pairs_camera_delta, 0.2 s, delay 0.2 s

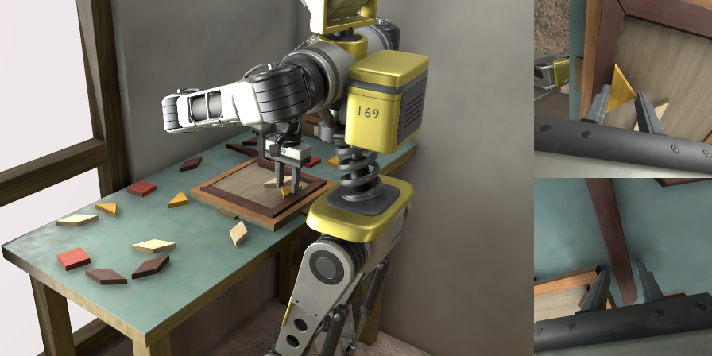R 3 -75 1843, -1 90 45, 65 -33 68, 41. L 53 19 1599, -1 89 45, -79 -28 55, 38. Base. Camera 782, 1 -89 -45

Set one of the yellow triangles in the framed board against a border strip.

R: position x=+0 y=+4 z=+2 rotation rx=+0.1 ry=+0.0 rz=+0.1 | L: position x=+0 y=+6 z=+4 rotation rx=+0.1 ry=+0.0 rz=+0.0 grip=-38 | base forward=+0 left=+0 turn_left=+0.0
